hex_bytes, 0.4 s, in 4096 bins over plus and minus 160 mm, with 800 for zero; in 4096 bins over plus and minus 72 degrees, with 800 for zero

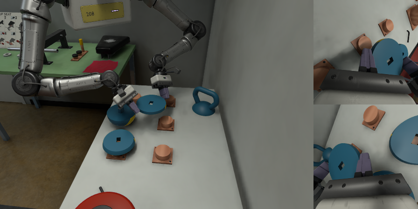R -92 528 679, 62 69 -37, -74 34 -58, 0. L 39 528 784, 22 69 -69, -74 -34 -58, 0. Base. Camera 653, 0 59 81, 100 0 0

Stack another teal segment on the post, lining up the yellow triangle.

64CA775077608638B0FFF5C9AB676875779E8ACFEF800800800
